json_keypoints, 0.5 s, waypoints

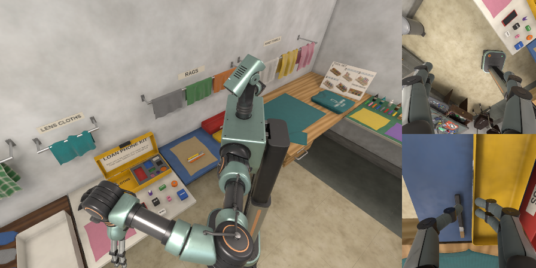R 48 -660 839, 2 -2 -100, 76 -65 3, 22, tips 0 -20 145, 12 19 146, -12 19 147. L 372 519 1397, 0 0 -100, 0 -100 0, 126, tips 0 75 145, 12 -74 147, -12 -74 147. Base. Camera 88 717 2072, 15 -71 -69, -98 -18 -3
{"right": {"points": [45.5, -657.5, 959.3, 32.2, -645.8, 838.7, 64.2, -673.3, 839.9], "thumb": [0.0, -20.4, 145.2], "index": [11.5, 18.9, 146.2], "middle": [-11.5, 18.9, 146.7]}, "left": {"points": [372.4, 519.0, 1516.6, 372.1, 445.8, 1396.6, 372.2, 591.9, 1396.5], "thumb": [0.0, 75.2, 145.4], "index": [11.5, -74.1, 146.5], "middle": [-11.5, -74.1, 146.5]}, "base": [0.0, 0.0, 0.000]}

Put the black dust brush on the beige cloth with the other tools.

{"right": {"points": [-2.0, -679.1, 943.2, -17.9, -665.2, 823.2, 14.7, -693.2, 823.3], "thumb": [0.0, -20.3, 145.3], "index": [11.5, 19.3, 146.3], "middle": [-11.5, 18.8, 146.8]}, "left": {"points": [372.5, 519.6, 1516.3, 372.4, 446.5, 1396.3, 372.4, 592.6, 1396.2]}, "base": [0.0, 0.0, 0.001]}
